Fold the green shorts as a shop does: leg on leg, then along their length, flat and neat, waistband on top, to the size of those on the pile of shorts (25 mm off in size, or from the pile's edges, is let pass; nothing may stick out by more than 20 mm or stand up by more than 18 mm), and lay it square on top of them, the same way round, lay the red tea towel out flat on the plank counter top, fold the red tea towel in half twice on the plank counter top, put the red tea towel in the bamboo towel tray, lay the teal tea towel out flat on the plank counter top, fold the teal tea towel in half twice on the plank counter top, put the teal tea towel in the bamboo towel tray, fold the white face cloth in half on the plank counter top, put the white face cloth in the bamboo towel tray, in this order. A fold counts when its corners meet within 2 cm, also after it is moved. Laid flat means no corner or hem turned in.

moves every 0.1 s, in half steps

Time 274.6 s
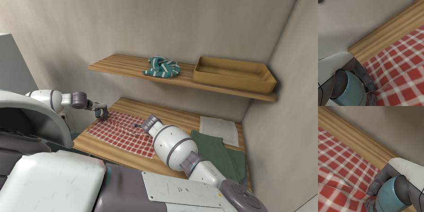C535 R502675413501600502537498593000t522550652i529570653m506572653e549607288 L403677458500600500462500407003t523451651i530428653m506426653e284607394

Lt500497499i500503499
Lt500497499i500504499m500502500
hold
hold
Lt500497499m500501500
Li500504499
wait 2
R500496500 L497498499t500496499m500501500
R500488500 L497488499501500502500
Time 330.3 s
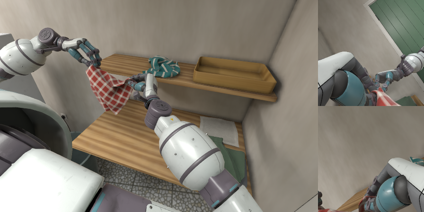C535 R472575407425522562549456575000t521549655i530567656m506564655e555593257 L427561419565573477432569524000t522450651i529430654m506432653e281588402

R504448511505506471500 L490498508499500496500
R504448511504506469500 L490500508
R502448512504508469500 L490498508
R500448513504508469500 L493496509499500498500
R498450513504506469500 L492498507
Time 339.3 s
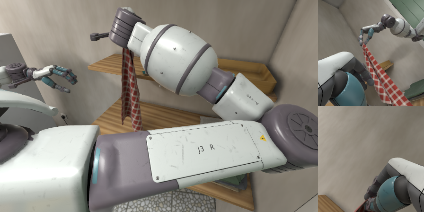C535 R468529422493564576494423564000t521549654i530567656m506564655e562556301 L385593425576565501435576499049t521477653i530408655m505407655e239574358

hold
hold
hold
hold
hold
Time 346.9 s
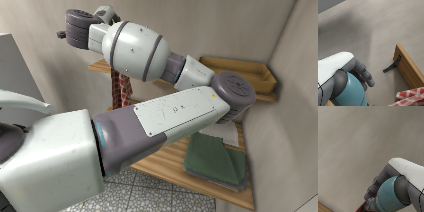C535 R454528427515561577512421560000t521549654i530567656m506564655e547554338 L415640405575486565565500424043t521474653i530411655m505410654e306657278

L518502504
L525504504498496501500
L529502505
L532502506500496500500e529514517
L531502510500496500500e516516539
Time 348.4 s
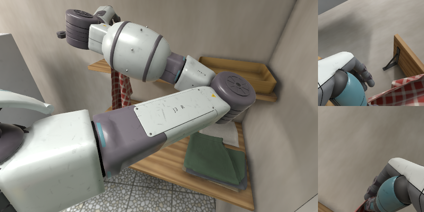C535 R454528427515561577512421560000t521549654i530567656m506564655e547554338 L434641414568486572573500431043t521474653i530411655m505410654e321665300

L517498524i500501500e517504526
L515500524500500500500t500497500i500502500e507502540
L515498524t500499500i500501500m500501500e499500558
L513498525e500502549
L510498524e510502528
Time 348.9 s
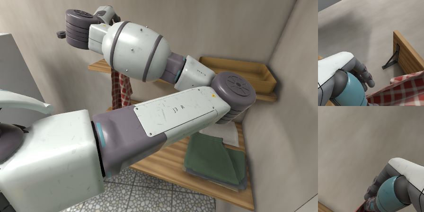C535 R454528427515561577512421560000t521549654i530567656m506564655e547554338 L438640421568486572573500432040t521472653i530412655m506412654e323666311

L508500518e511502513
L506498511e508500510
L504500505
hold
hold
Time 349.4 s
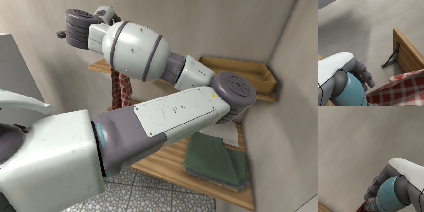C535 R454528427515561577512421560000t521549654i530567656m506564655e547554338 L439640423568486572573500431040t521472653i530412655m506412654e325666314

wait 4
Lt500499500i500501500m500501500
Li500501500m501500500
Lt500496500i500503500m500501500
Lt500498500i500502500m500502500
Lt500497500m500501500
Lt499500500
Lt500499500i500501500
Lt500495499i500503500m500502500
Lt500498500i500502500
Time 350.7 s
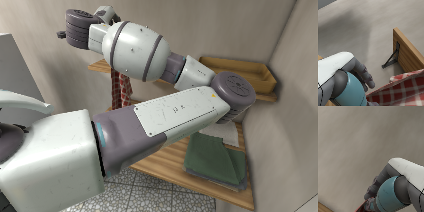C535 R454528427515561577512421560000t521549654i530567656m506564655e547554338 L439640423568486572573500431032t521468653i530416654m506414654e325666314

Lt500501500i500499500m500501500
Lt500497500i500502500m500501500
Lt500501500i500501500
Lt500499500i500502500m500503500
Lt500497500i500502500m500502500
Lt500501500i500501500m500501500
Lt500498500i500503500m500503500
Lt500499500i500501500m499500500
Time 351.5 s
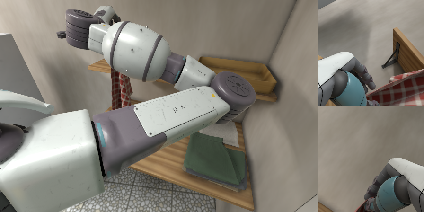C535 R454528427515561577512421560000t521549654i530567656m506564655e547554338 L439640423568486572573500431026t521465653i530419655m506418654e325666314

Lt500495499i500503499m500501499
Lt500499500i500502500m500502500
Lt500499500i500501500m500501500
Lt500496499i500503499m500501500
Lt500499500i500500501m500501500
Lt500499500i500500501m500501500
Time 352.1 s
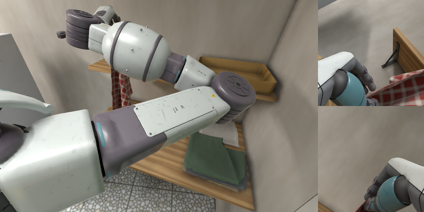C535 R454528427515561577512421560000t521549654i530567656m506564655e547554338 L439640423568486572573500431019t522461652i530423655m506420654e325666314

Lt500503501i500498501m500500501
Lt500501500i500502499
Lt500496500i500505499m500501500
Lt500498500i500503500m500503500
Lt500501500i500499500m500501499
Lt500496499i500502499m500503499
Lt500499500i501500500m500503500
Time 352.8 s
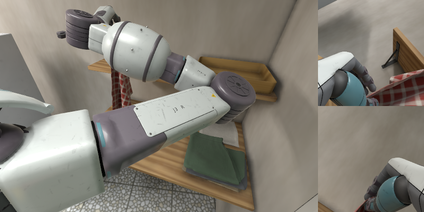C535 R454528427515561577512421560000t521549654i530567656m506564655e547554338 L439640423568486572573500431014t522459652i530426654m506423654e325666314

Lt500498500i500502500m500501500
Lt500495499i500504500m500501500
Lt500502500i500499500
Lt500499501i500501501m500504501
Lt500502500i500499500m500499500
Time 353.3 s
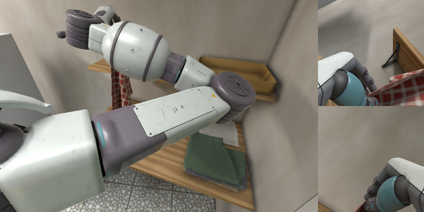C535 R454528427515561577512421560000t521549654i530567656m506564655e547554338 L439640423568486572573500431012t522458653i530427654m506425654e325666314

Lt500495499i500504499m500501499
Lt500499500i500501500m500502500
Lm500501500
Lt500497499i500503499m500502499
Lt501491498i500507498m500503499
Lt501490497m500503499
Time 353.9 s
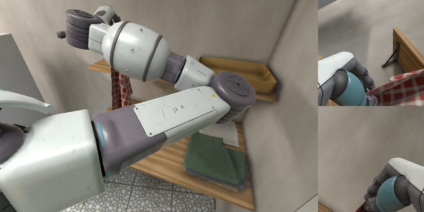C535 R454528427515561577512421560000t521549654i530567656m506564655e547554338 L439640423568486572573500431002t522453652i530432653m506428653e325666314

hold
Li499505498m500502499
Lm500501500
Lm500501500
hold
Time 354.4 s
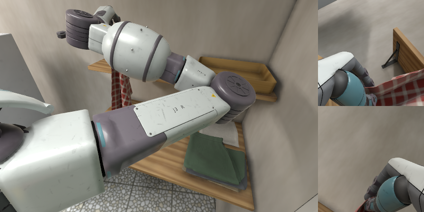C535 R454528427515561577512421560000t521549654i530567656m506564655e547554338 L439640423568486572573500431000t522451651i529432654m506431653e325666314

hold
hold
hold
hold
R504500499498500501500 L496490501501504502500
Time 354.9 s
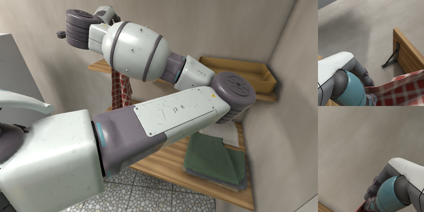C535 R454528427515561577512421560000t521549654i530567656m506564655e547554338 L439640423568486572573500431000t522451651i529432654m506431653e325666314

R508500497497500503500 L492480503503510501500
R511498496495500504500 L487468506503518503500
R515500495494498506500 L484460508504522505500
R519500493492498507500e515494476 L480448509506528506500
R523502492492500507500e516494473 L480444509506530506500
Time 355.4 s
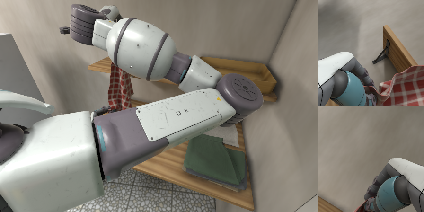C535 R457528426511566574515425565000t521549654i530567656m506564655e550554335 L436630425581487557558505419000t522451651i529432654m506431653e312663321

R523502492492500507500e516496473 L478442510506532506500
R523502492491498510500 L478444510506532506500
R523506492491498510500 L478448510506534506500
R523504492493498509500 L479446512506534506500
R525506491492500507500 L479450512505532507500
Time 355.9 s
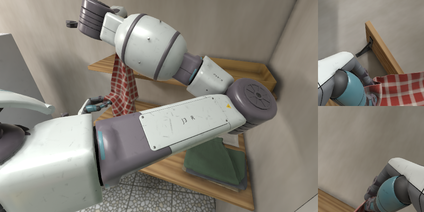C535 R463530423505572569520432570000t521549654i530567656m506564655e553554327 L431616426594489531532513406000t522451651i529432654m506431653e289650339

R524506490490500508500 L480452509505532507500
R521508488491498510500 L480454509506532506500
R522508490491498510500 L480454509506532506500
R524508490493498509500 L479458512506532506500
R524508490492500507500 L479460512506532506500
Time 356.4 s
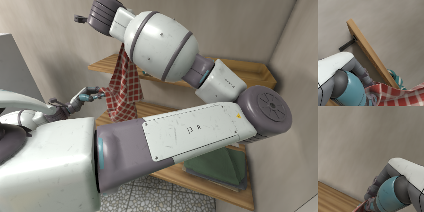C535 R469532420498578563524439576000t521549654i530567656m506564655e557555319 L426605428600493503504518402000t522451651i529432654m506431653e271631355

R523510488490500508500e513496466 L481464511507534508500
R523510488490498508500e513496464 L480464509507534508500
R523510488491498510500e513502464 L479468512505532507500
R524514490491498510500e513504464 L481474511505532507500
R524510490493500509500 L481474511506532506500
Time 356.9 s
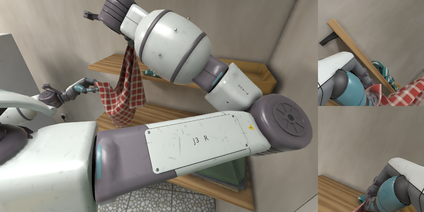C535 R474535417492582557527447580000t521549654i530567656m506564655e560555311 L421597429597500476477522405000t522451651i529432654m506431653e264619362

R523512488492500507500 L481478511506532506500
R523516486490498508500 L480484509505532507500
R523514488491498510500 L480484509505530507500
R523516488491498510500 L481486507506520513500
R523518488491498510500 L480488505507510519500
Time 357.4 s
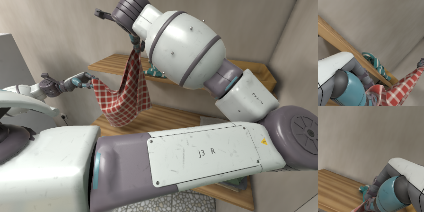C535 R480539414485586549530456585000t521549654i530567656m506564655e562556301 L415593430587510452451524416000t522451651i529432654m506431653e265615368

R522520484489498510500 L477488502507500525500e448394533
R523526481489500510500 L477490500506494530500
R521532480489498512500 L476488498507490532500
R521538480488498513500 L475490496507488532500e451376513
R523544479487498511500 L475490496507488532500e464394506
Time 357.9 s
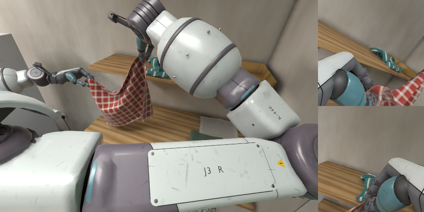C535 R484546409476588541532467589000t521549654i530567656m506564655e564557290 L410592430585532458451516414000t522451651i529432654m506431653e252585374

R522548478489498510500 L477490495507490532500e472408504
R522552478489498510500 L475490496507490532500e479420501
R521556476489498510500 L475490496507490532500
R521558474489498510500 L475490494507490532500
R520564472488500513500 L477494493507490532500
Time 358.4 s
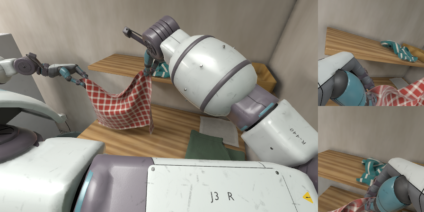C535 R490562402466589531533481592000t521549654i530567656m506564655e565558275 L402590429574559469456508411000t522451651i529432654m506431653e246567374

R520564472488500513500 L475492494507490532500
R520568472489498510500 L477494493507490532500
R520570472489498510500 L477492493507490532500
R520570472489498510500 L477494493507490532500
R518564473489498510500 L478494493506490530500
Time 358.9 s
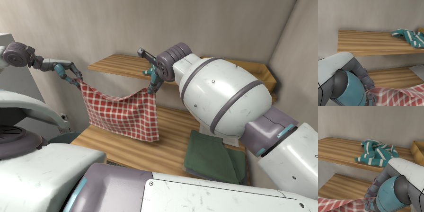C535 R495580394457588521533494594000t521549654i530567656m506564655e564556259 L395589428557579479463502407000t522451651i529432654m506431653e246563374

R515558476491498510500 L481496494505492526500
R512546481492500507500 L485498494505494520500
R509532489495500504500 L490500495503496514500
R504516494
L497500499501500504500
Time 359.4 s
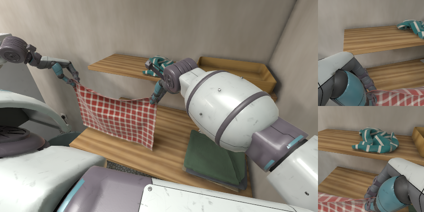C535 R497588390453587517533500594000t521549654i530567656m506564655e563553252 L392589427548586484467500405000t522451651i529432654m506431653e247563377

R500500500
R500500500 L500500500
hold
hold
hold
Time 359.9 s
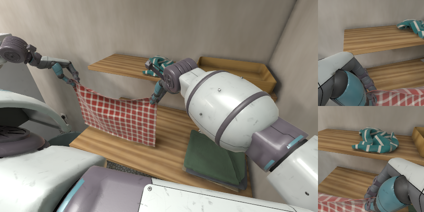C535 R497588390453587517533500594000t521549654i530567656m506564655e563553252 L392589427547587484467500406000t522451651i529432654m506431653e247563377

hold
hold
hold
hold
hold
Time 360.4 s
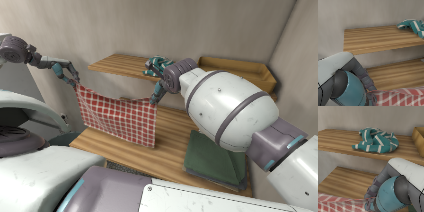C535 R497588390453587517533500594000t521549654i530567656m506564655e563553252 L392589427547587484467500406000t522451651i529432654m506431653e247563377

hold
hold
hold
hold
hold
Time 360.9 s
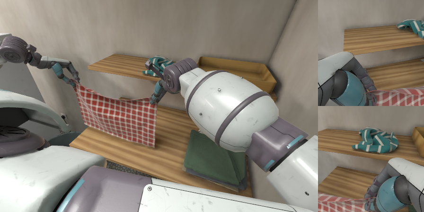C535 R497588390453587517533500594000t521549654i530567656m506564655e563553252 L392589427547587484467500406000t522451651i529432654m506431653e247563377

hold
hold
hold
hold
hold
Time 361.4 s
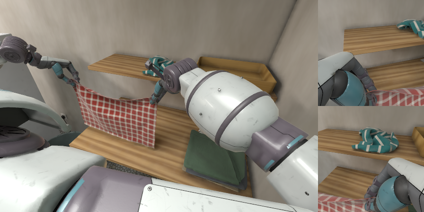C535 R497588390453587517533500594000t521549654i530567656m506564655e563553252 L392589427547587484467500406000t522451651i529432654m506431653e247563377

hold
hold
hold
hold
hold
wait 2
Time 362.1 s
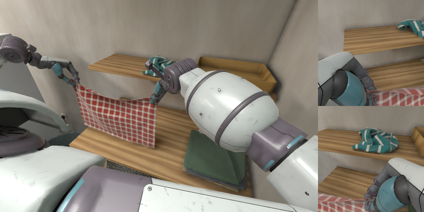C535 R497588390453587517533500594000t521549654i530567656m506564655e563553252 L392589427547587484467500406000t522451651i529432654m506431653e247563377

hold
hold
hold
hold
R505506496501500502500 L501506497
R511514490 L502514493497500499500
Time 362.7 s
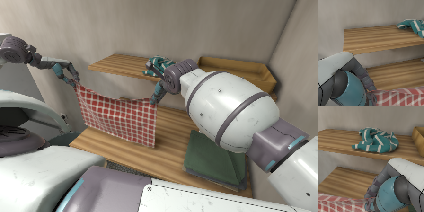C535 R497589390453586517533499594000t521549654i530567656m506564655e563553252 L392590427547587484467500406000t522451651i529432654m506431653e247563377

R518524485499500504500 L503524490497500497500
R519530487 L504530492499500496500
R518536492502500506500 L503538497498500494500
R513542500503500508500 L503542503497500492500
R510548509503500508500 L505546513497500492500
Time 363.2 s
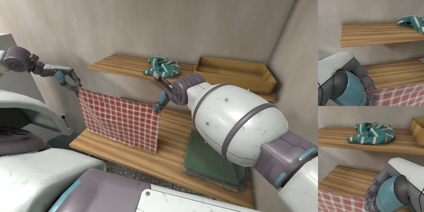C535 R501598388448584518533500595000t521549654i530567656m506564655e562550246 L393599426551584482467499406000t522451651i529432654m506431653e246564375

R509548520503500508500 L505546521497500491500
R511546526503500509500 L507546527497500491500e503510501
R509544526501500510500 L508546529497500491500
R512542528501498508500 L510542528495502493500
R512540528501498508500 L508540529495502493500
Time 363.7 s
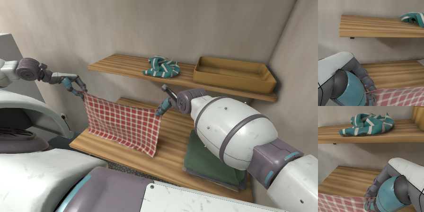C535 R504609395442579518531501595000t521549654i530567656m506564655e563556250 L396611432557579478466498406000t522451651i529432654m506431653e247568375

R510542530501498508500e504524528 L509540531495502493500
R511540532500498506500 L509540533495502493500
R514538533500498506500 L510538535496502495500
R513540531499498509500 L510538535494502496500
R514538533499498509500 L510538535494502494500
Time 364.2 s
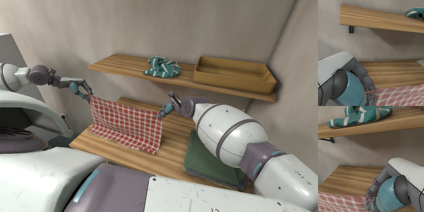C535 R506619402436575517529504596000t521549654i530567656m506564655e563563258 L398620440560575474464496407000t522451651i529432654m506431653e251575379

R514536533500498506500 L510536535495502493500
R514538533500498506500 L510538535495502493500
R512538534501498508500 L510536535496502495500
R512538534498498507500 L510538535494502496500
R512538534498498505500 L510538535495504498500
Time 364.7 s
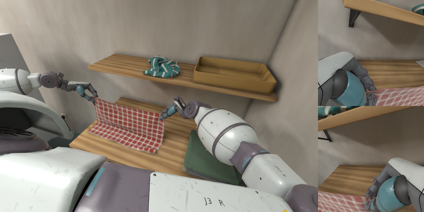C535 R510629412430570514526507596000t521549654i530567656m506564655e563572267 L401630449563570468461493408000t522451651i529432654m506431653e257582383

R512538534497496503500 L510540535496504499500
R511540532497496503500e494528538 L510538535496504499500
R511538532497496503500 L511538532496504499500
R511538532497496503500 L511538532496504499500
R511540532497496503500 L509540533496504499500
